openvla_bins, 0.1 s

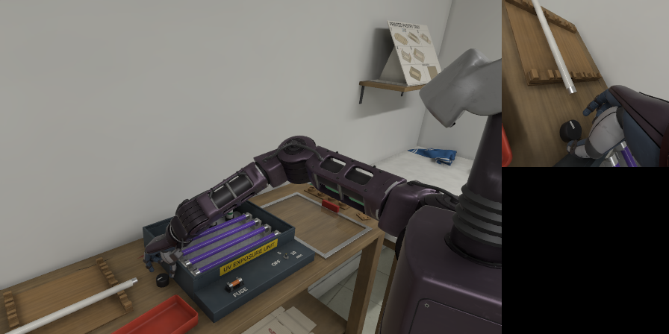R -222 258 808, -2 90 44, -95 -15 26, 28, tips 13 11 105, 13 67 106, 5 36 63, -8 34 56, -18 33 50. Base. Camera 591, 4 -93 -38

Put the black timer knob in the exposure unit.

128 128 128 133 127 127 90 128 128 128 128 128 128 128 128 128 128 128 128 128 128 128 128 128 128
